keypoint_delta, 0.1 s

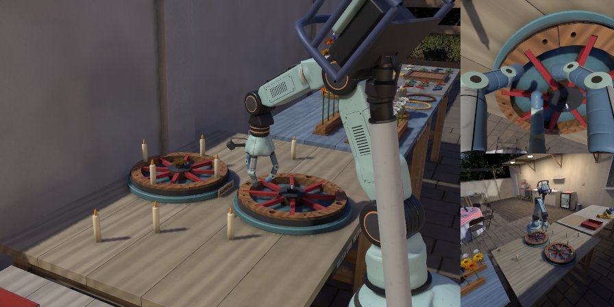R 95 614 1463, 1 100 2, 44 -2 90, 40, tips 0 -28 147, 24 14 146, -24 14 146. Base. Camera 753, 0 34 94, 100 -1 0

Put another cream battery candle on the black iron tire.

R467494453494499492501501499i500500500m500500500
